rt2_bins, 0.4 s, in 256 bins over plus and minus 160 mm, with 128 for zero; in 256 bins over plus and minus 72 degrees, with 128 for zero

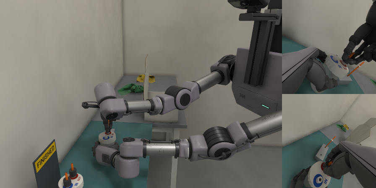R 655 -203 143, 0 1 -100, -26 -97 -1, 15, tips 15 32 124, 22 63 125, 5 61 125, -12 43 55, -28 40 51. L 660 -180 73, -26 -93 -27, -96 27 -1, 56, tips 16 -13 124, 24 -84 125, 5 -85 125, -14 -83 121, -34 -77 109. Base. Camera 732 624 594, -25 -91 -33, -96 27 0

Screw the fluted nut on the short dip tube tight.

0 128 129 128 128 128 140 213 125 118 131 129 134 129 128 134 130 128 128 128 128 128 128 128 128 128 128 128 128 146 128 128 128 128 128 128 128 128 128 128 128 128 128 128 128 128 128 128
